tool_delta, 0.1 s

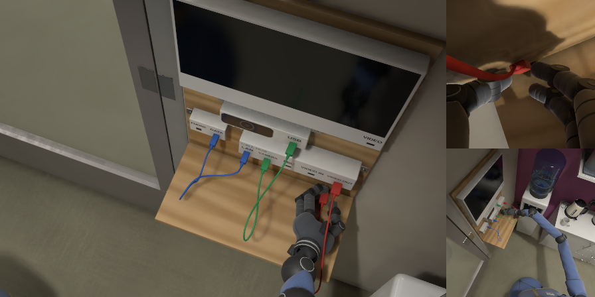R 268 1372 507, 36 47 81, -73 -39 56, 22, tips 0 -23 176, 15 22 178, -15 22 178. Base. Camera 1398, 1 90 43, 100 -1 0

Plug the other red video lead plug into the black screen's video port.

R505499503500500500496t500503501i500496500m500496500 B500500500
